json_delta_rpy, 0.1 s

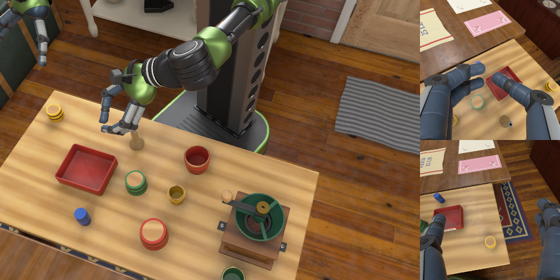R 518 -189 269, 79 22 -58, 26 -96 -1, 126, tips 0 -75 146, 12 74 147, -12 74 147. L 524 137 283, 75 -21 -62, -27 -96 -1, 9, tips 0 11 141, 12 -15 143, -12 -15 143. Base. Camera 746 584 990, -41 -31 -86, -64 77 3

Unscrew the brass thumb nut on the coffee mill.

{"left": {"position": {"x": 0.4, "y": -0.5, "z": -0.1}, "rotation": {"roll": -0.4, "pitch": -0.1, "yaw": 0.1}, "grip": 0.26}}
